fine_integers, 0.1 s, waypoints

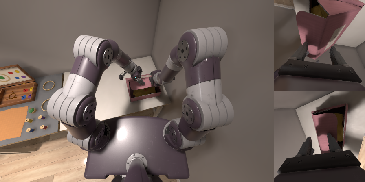R 442 -112 1019, 55 14 -82, -80 -19 -57, 52. L 446 -30 1013, 11 -44 -89, 97 23 0, 75. Base. Head 0 62. Camera 6 -1 1647, 47 0 -88, 0 -100 0
44155,-11162,101852,-20567,16246,-4993,5235,44626,-2980,101331,17012,21534,-4022,7500,0,0,0,-16,10807

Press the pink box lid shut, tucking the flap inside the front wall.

44217,-11152,101799,-20436,16368,-5039,5235,46742,-1770,103634,17017,21527,-4006,7034,-8,38,-3,-8,10774
